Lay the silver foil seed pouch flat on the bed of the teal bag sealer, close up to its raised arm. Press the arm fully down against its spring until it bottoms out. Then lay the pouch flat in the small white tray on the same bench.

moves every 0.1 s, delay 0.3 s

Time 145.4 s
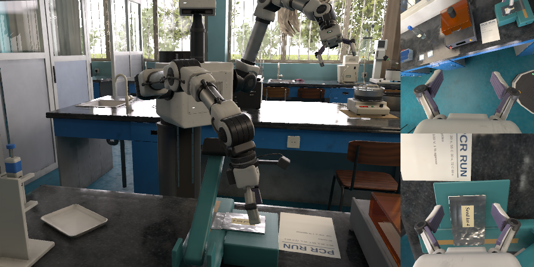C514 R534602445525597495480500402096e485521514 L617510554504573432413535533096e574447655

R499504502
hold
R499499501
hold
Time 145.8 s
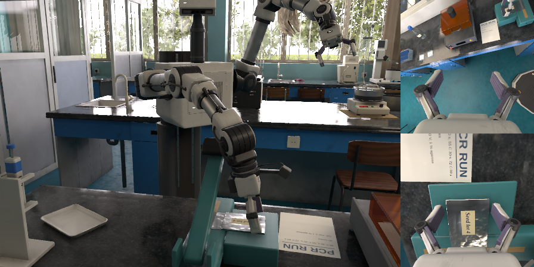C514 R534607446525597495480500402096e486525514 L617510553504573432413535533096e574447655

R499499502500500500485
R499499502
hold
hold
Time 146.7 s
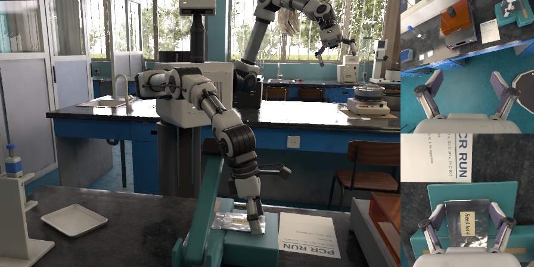C514 R534607445525597495480500402089e486526514 L617510554504573432413535533096e574447655

R498483502
R498488502
hold
R499498502
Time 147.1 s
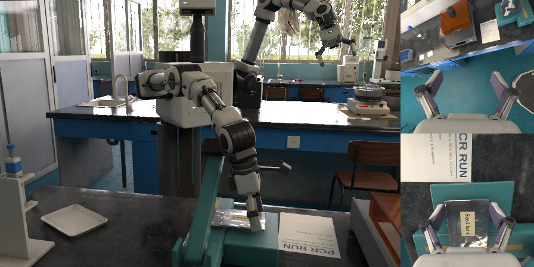C514 R534604445525597495480500402089e486523514 L617510553504573432413535533096e574447655

hold
hold
hold
hold
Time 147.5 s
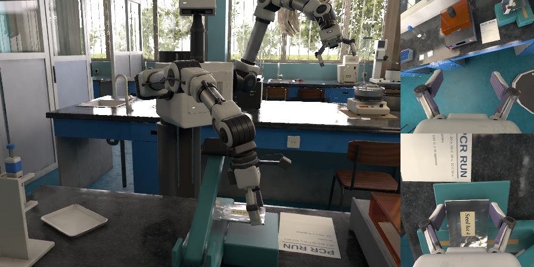C514 R534601445525597495480500402089e486521514 L617510554504573432413535533096e574447655

hold
R499499502
hold
R499498502
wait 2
R505494505500496499500
R513488509499491498500
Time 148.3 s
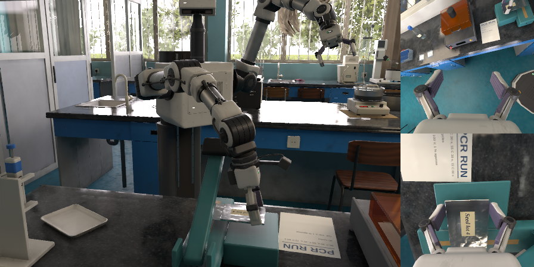C514 R534601446525597495480500402089e486520515 L617510553504573432413535533096e574447655

R525476515498483496500
R534465519497476496500
R537455522495470496500
R531449523494467497500
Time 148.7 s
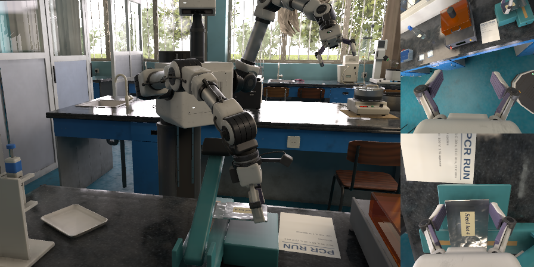C514 R536599447527596496485500401089e486519515 L617510553504573432413535533096e574447655

R515442521495466500500
R496438519497468503500
R473442516499473505500
R455449513502479506500
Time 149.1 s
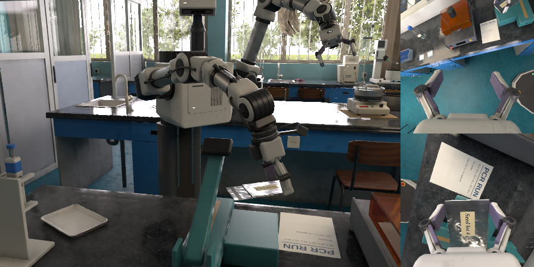C514 R550583455532595501524493403089e492513520 L617510553504573432413535533096e574447655

R442458509503484506500
R435468506504487505500
R430481502504489503500
R429494500504491502500
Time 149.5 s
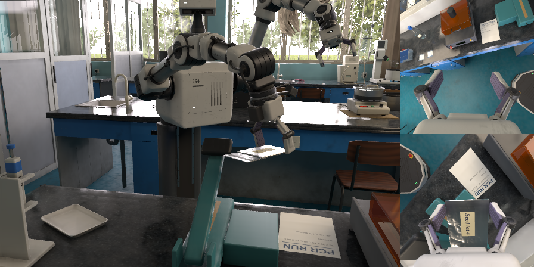C514 R543560460525596509559492419089e488499523 L617510554504573432413535533096e574447655

R428506497503493502500
R429514496502493502500
R430520497501492502500
R431524498500491501500
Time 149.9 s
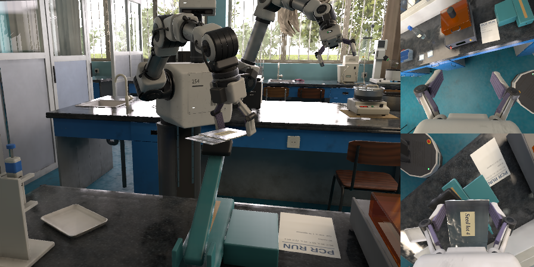C514 R517551461520597517571498430089e472486523 L617510554504573432413535533096e574447655

R432526500500489501500
R434528503500487501500
R434529507500484502500
R435530510500483502500
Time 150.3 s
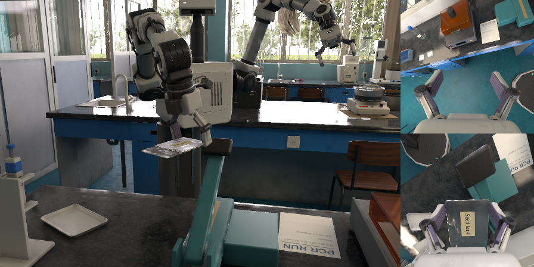C514 R489559459517596520579499438089e452484520 L617510553504573432413535533096e574447655

R435529513500481502500
R435528515500479501500
R436528517500477501500
R436528519500476502500
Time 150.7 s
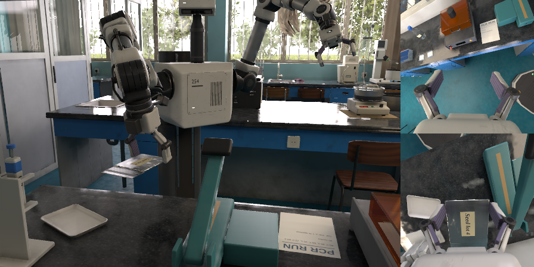C514 R463570461512596523590499456089e433487518 L616510553504573432413535533096e574447655

R438527522500472502500
R440526523500469502500
R444526522500466501500
R449525521500465501500
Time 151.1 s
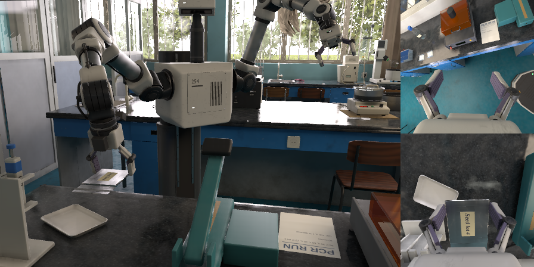C514 R437582467505597526599499486089e412493520 L616510553504573432413535533096e574447655

R453523520500465502500
R457522519500465502500
R463520517502466503500
R471519514503469504500
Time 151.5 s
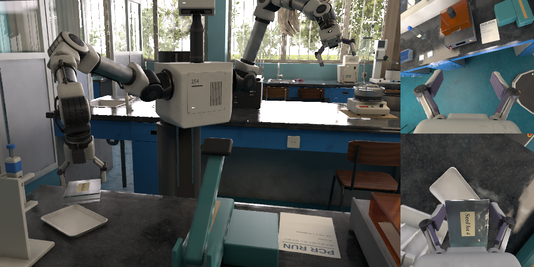C514 R415592475494597525595498531089e391504527 L616510553504573432413535533096e574447655

R482521510502478504500
R492523506501487503500
R497521504501494502500
R499514502
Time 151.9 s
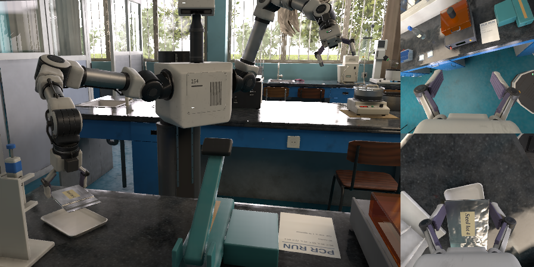C514 R400601480481596520571499570089e376520535 L616509553504573432413535533096e574447655

R500506502
R500501502499500499500
hold
hold
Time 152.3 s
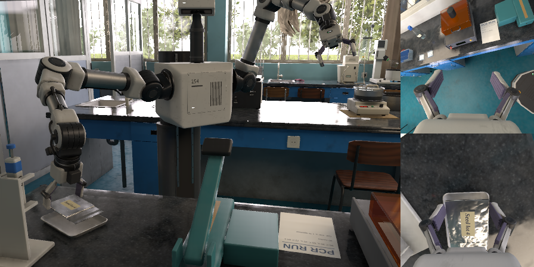C514 R398609481475595520562500578089e378521532 L617510553504573432413535533096e574447655

hold
hold
hold
R500498502
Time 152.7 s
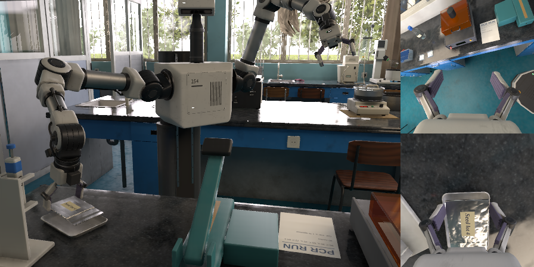C514 R397610481476595519562500578089e377521533 L616510553504573432413536533096e574447655

hold
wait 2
R499505501
R499512500
R499515500
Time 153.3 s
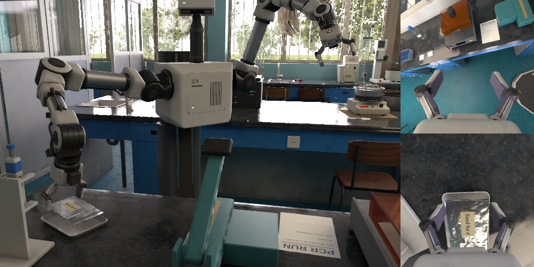C514 R398610481476595519562500578089e377521533 L616510553504573432413535533096e574447655

R500513501
R500509501
R499505501
hold
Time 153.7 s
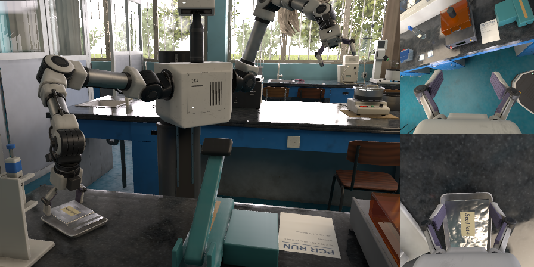C514 R397614481476595519562500578089e381519530 L616510553504573432413536533096e574447655

R500499502
hold
hold
hold
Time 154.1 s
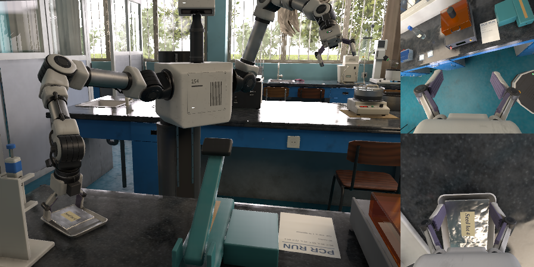C514 R397618481476595519562500578089e383519528 L616510553504573432413535533096e574447655

R500498501500500500510
R500498501500500500506
hold
R500499502
R500496502
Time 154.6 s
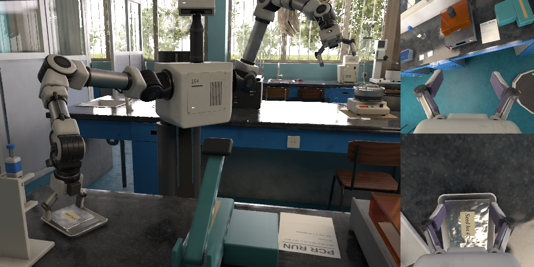C514 R397618481476595519562500578089e383519528 L616510553504573432413535533096e574447655

R500490502
R501480501
R502469501
R504460500
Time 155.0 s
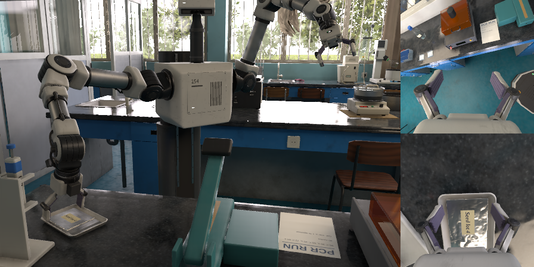C514 R397617481476595519562500578095e383519528 L616510553504573432413535533096e574447655

R504457499
R504459499
R503465499
R503474500
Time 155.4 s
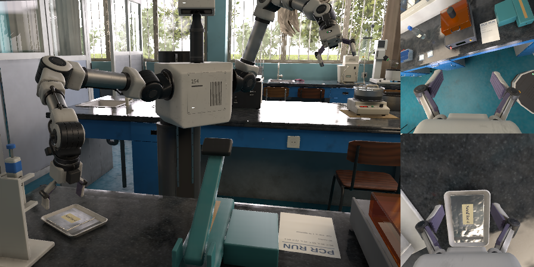C514 R398607480477595519562500578095e378520533 L616510553504573432413535533096e574447655

R502482501
R501490502
hold
R499498502
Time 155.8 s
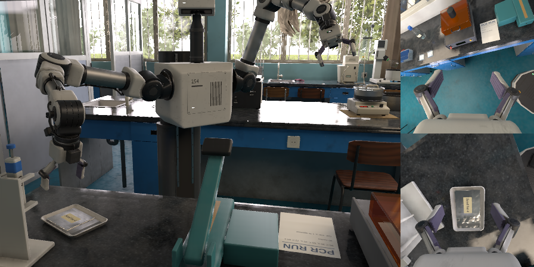C514 R400593479477595519562500579095e377517535 L616510553504573432413535533096e574447655

hold
hold
hold
hold
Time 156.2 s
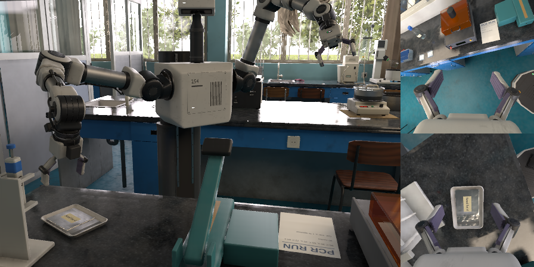C514 R400590479476595519562500578095e377515535 L616510553504573432413535533096e574447655

hold
hold
hold
hold
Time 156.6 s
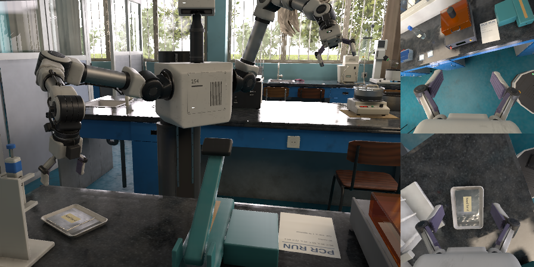C514 R400590479476595519562500578095e377515535 L616510553504573432413535533096e574447655

hold
hold
hold
hold
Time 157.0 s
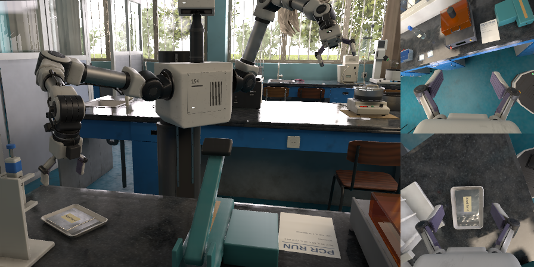C514 R400590479476595519562500578095e377515535 L616510553504573432413535533096e574447655

done
